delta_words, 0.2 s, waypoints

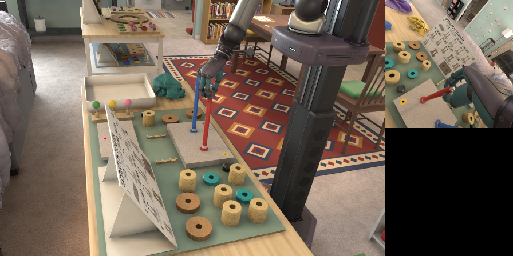R 103 492 1073, 1 100 -1, -73 0 -69, 10, tips 15 33 124, 23 59 125, 7 59 125, -10 43 56, -22 42 51. Base. Camera 773, 4 51 86, 100 -8 0

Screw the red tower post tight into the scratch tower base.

R up 1 cw 32 tipleft 1 close 10t501514496i499496499m499495498r500500500l501499501 B500500500
